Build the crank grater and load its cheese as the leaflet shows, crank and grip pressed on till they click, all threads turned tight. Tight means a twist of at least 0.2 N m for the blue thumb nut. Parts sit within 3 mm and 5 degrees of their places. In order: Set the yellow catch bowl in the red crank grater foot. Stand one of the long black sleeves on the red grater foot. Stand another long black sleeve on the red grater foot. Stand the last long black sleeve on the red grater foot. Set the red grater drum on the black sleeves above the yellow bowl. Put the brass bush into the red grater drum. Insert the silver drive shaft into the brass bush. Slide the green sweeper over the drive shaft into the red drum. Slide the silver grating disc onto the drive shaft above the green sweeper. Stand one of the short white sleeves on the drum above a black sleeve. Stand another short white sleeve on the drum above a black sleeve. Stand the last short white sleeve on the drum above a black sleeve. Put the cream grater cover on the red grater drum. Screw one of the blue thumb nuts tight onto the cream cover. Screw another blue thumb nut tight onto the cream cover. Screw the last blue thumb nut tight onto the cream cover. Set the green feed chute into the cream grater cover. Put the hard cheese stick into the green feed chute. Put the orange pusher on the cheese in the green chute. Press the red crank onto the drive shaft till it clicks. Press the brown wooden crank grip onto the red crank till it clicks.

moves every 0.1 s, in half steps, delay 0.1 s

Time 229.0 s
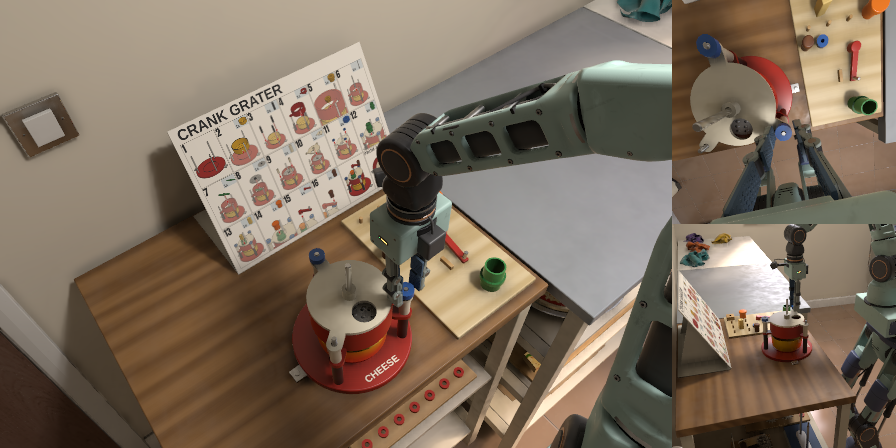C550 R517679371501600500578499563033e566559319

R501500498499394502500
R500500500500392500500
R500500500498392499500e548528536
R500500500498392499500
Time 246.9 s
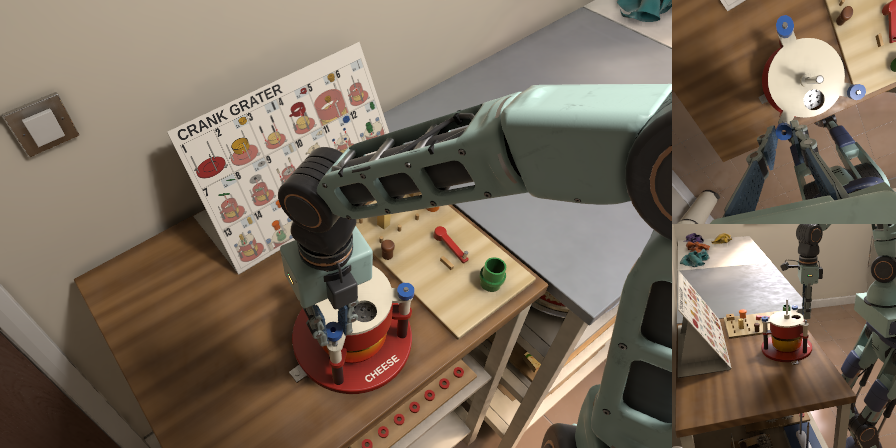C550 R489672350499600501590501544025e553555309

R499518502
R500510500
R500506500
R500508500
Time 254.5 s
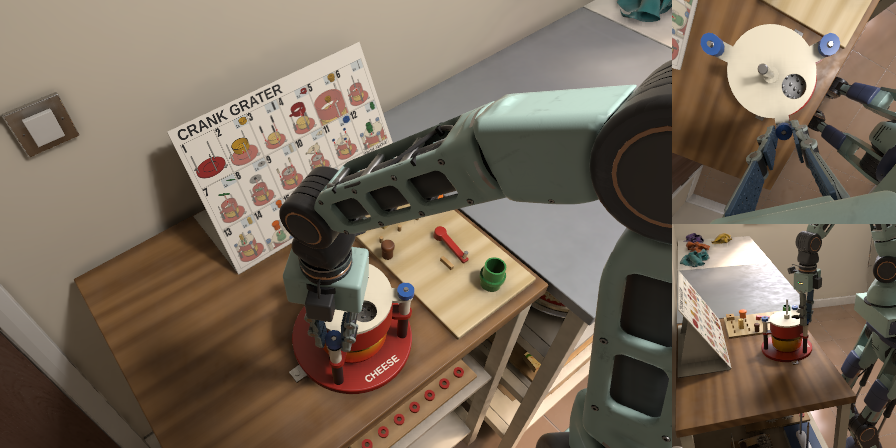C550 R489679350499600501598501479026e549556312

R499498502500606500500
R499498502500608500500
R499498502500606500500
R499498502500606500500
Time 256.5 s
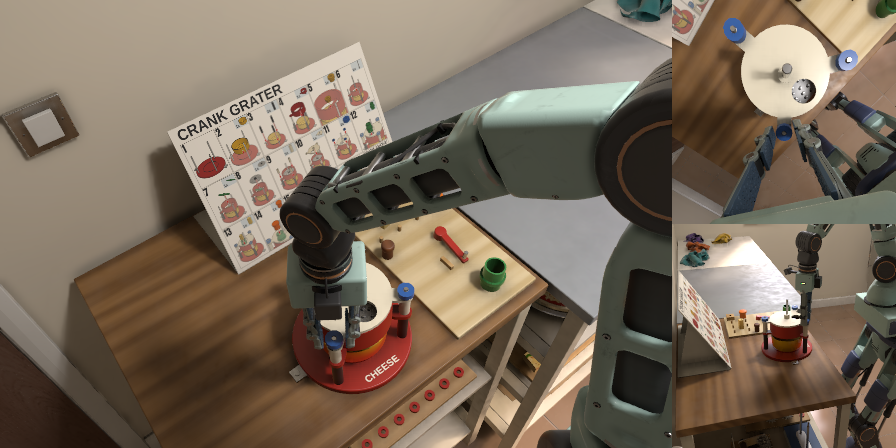C550 R489679350499600501600501502033e550556313

R500500500500392500500
R502500501500394500500
R501500498500394500500e522512534
R500500500500392500500
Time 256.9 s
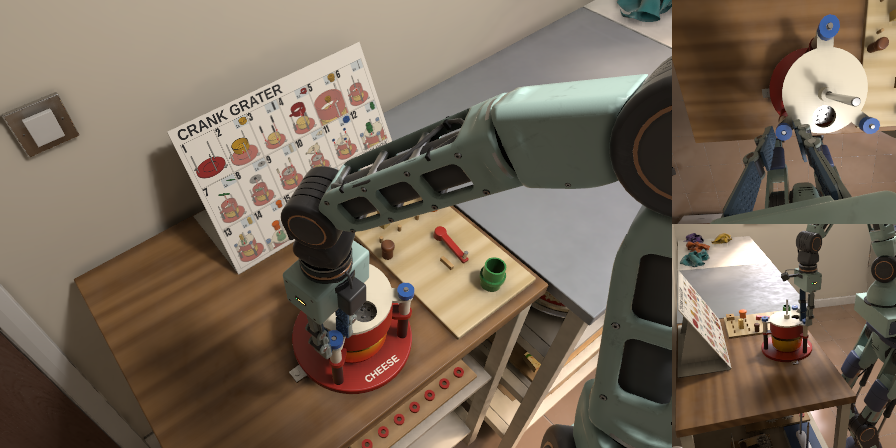C550 R489679350499600501560500580033e554557317

R499500502500392500500
R500502500501394498500e528522545
R500502500501392498500
R500500500500392500500
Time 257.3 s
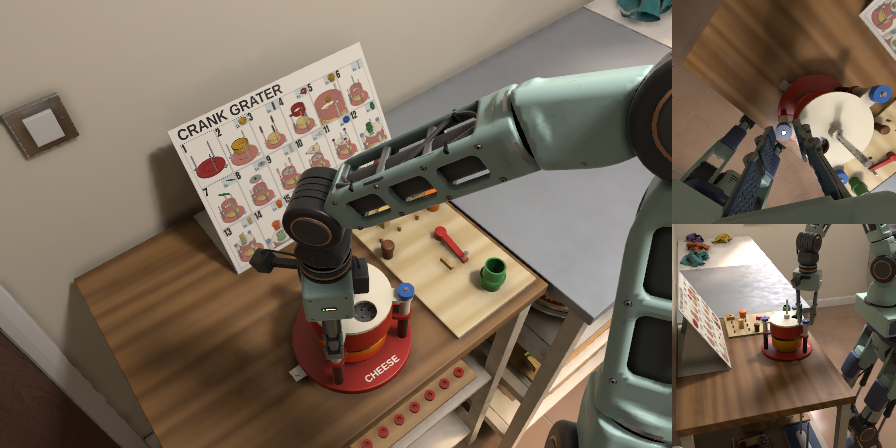C550 R489679350499600501483499599033e560561326

R500500500500392500500
R501500498501394498500e532540557
R500502500501394498500
R500502500498392499500
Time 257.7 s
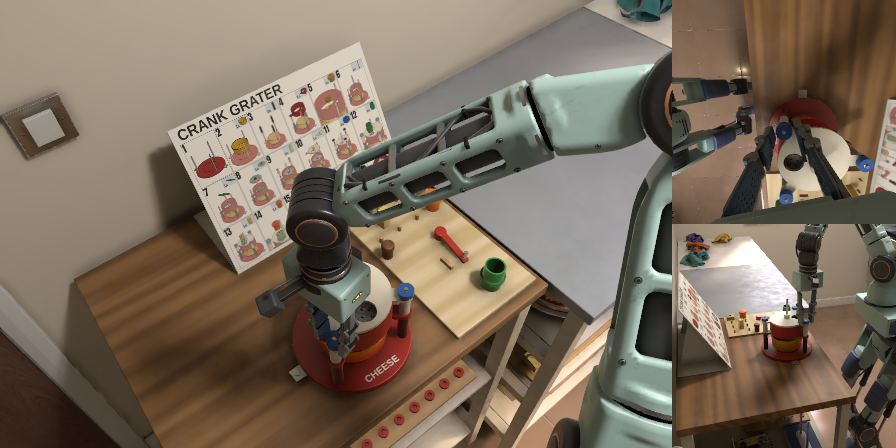C550 R489679350499600502417499556033e567568337

R500500500498392499500
R500500500500394500500
R500500500500406500485
R500500500500480500500
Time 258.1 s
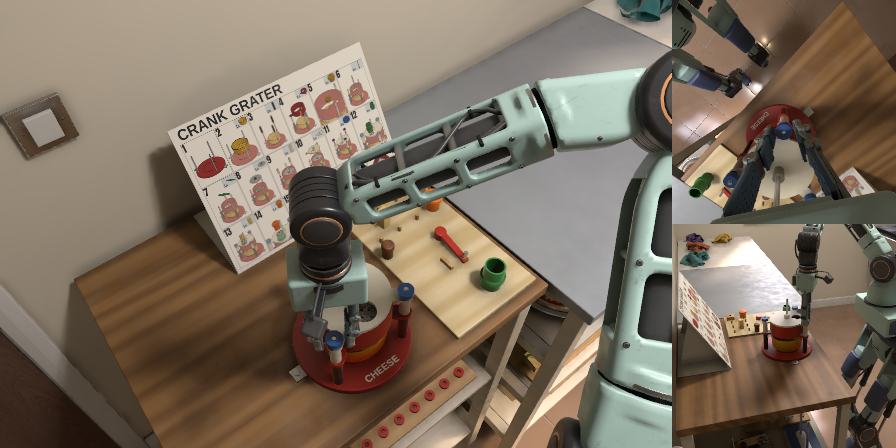C550 R489679350499600501401499490033e572579349

R500500500500562500500e489472476
R500500500500602500500
R500500500500608500500
R500500500500610500493
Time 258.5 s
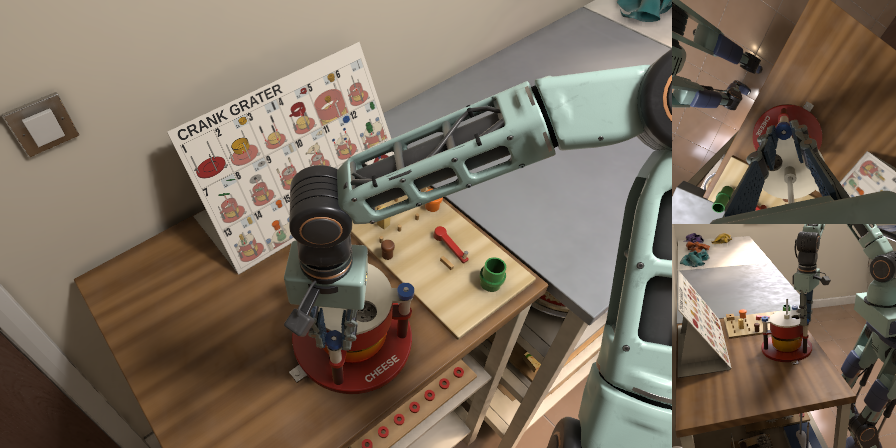C550 R489679350499600500403499523025e571576346

R500500500500608500500
R500500500501606498500e468462447
R498500499501606498500
R498500499500606500500
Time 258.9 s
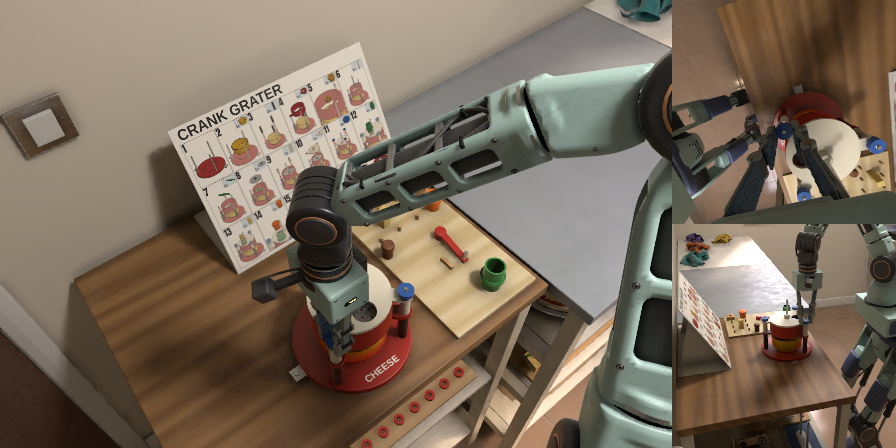C550 R489679350499600501450499586025e565566334

R498500499502608501500
R497500501500606500500e469478456
R497500501500608500500
R499500502502608501500
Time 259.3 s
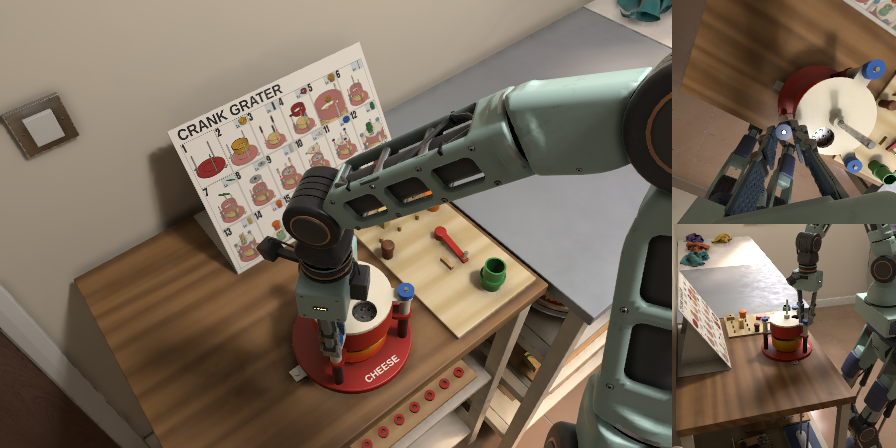C550 R489679350499600500527500596024e558560323

R499500502502608501500e479488469
R499500502500606500500
R499500502500606500500
R499500502500606500500
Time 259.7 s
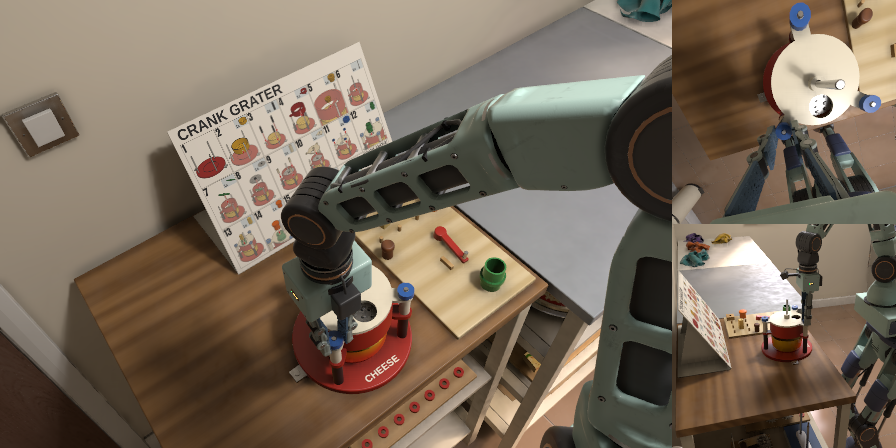C550 R489679350499600501588500547024e553557316

R499498502500608500500
R499498502500608500500
R499498502500606500500
R499498502500608500500e495498491
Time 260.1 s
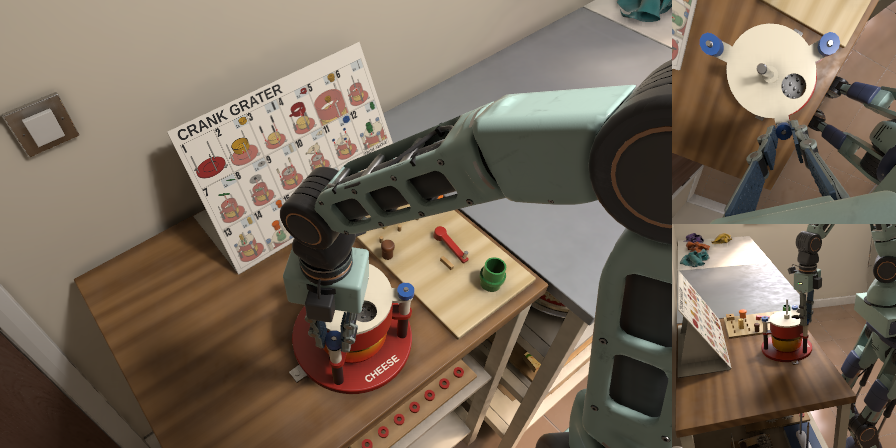C550 R489679350499600501595501468024e549556312

R499498502500604500500
R499498502500608500500
R499498502500606500500
R499498502500606500500
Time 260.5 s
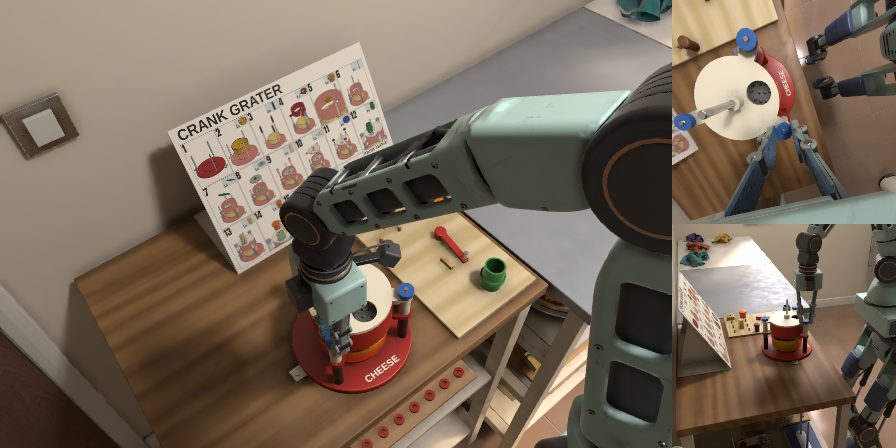C550 R489679350499600501543501410024e547556310

R499498502500600500500
R499498502500562500500
R499498502500520500500
hold
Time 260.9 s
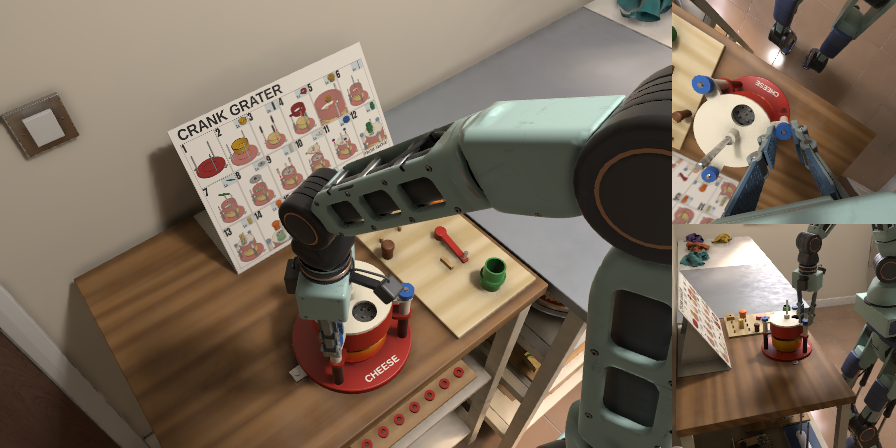C550 R489679350499600501487501401025e546555308

hold
R499498502500454500510
R499498502500410500508
R502498501500392500500e512502512
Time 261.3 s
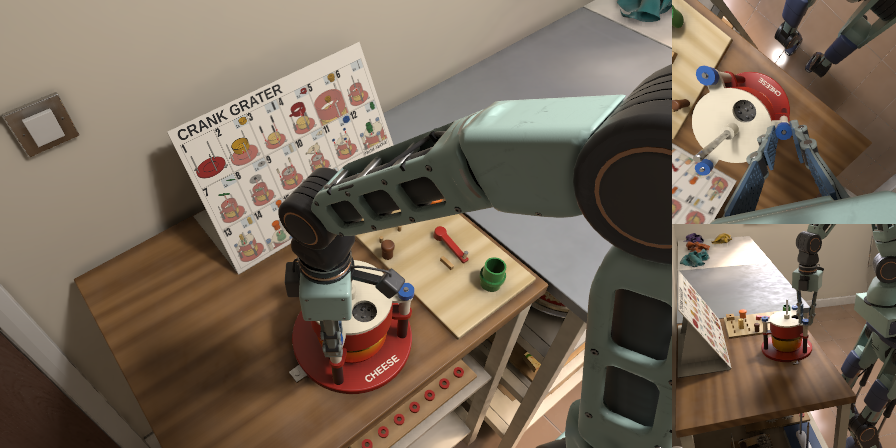C550 R489679350499600501509501400028e546555308

R503500497500392500500
R503502499500394500500
R498502499500392500500
R500500500500390500500
